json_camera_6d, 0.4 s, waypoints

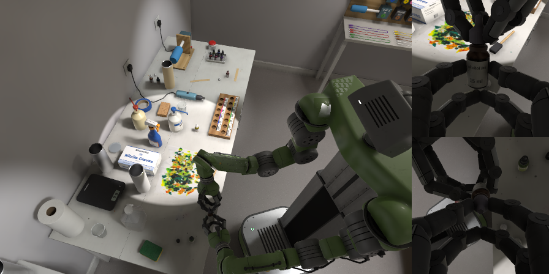R 24 317 1154, 12 88 46, -93 -5 36, 10, tips 18 -12 145, 18 14 146, -18 5 143, -18 -5 143. L 29 379 1162, -24 -43 87, 96 -22 16, 18, tips 18 14 146, 18 -20 148, -18 -5 143, -18 6 143. Base. Camera 1328, 1 -58 -82
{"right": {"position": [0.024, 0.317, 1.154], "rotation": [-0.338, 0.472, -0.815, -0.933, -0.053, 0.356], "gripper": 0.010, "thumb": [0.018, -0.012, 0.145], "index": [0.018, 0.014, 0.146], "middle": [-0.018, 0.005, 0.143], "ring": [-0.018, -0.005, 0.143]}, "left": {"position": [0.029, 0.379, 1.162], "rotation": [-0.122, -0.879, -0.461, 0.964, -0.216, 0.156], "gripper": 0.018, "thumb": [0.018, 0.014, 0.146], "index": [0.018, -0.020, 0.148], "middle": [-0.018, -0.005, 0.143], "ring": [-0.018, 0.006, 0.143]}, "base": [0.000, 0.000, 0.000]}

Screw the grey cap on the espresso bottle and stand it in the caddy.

{"right": {"position": [0.025, 0.317, 1.154], "rotation": [-0.345, 0.471, -0.812, -0.930, -0.054, 0.364], "gripper": 0.000, "thumb": [0.019, 0.017, 0.128], "index": [0.018, -0.028, 0.118], "middle": [-0.018, -0.028, 0.119], "ring": [-0.018, 0.028, 0.119]}, "left": {"position": [0.028, 0.379, 1.161], "rotation": [-0.123, -0.878, -0.462, 0.963, -0.219, 0.160], "gripper": 0.024, "thumb": [0.018, 0.017, 0.145], "index": [0.018, -0.023, 0.148], "middle": [-0.018, -0.008, 0.143], "ring": [-0.018, 0.009, 0.143]}, "base": [0.000, 0.000, 0.000]}
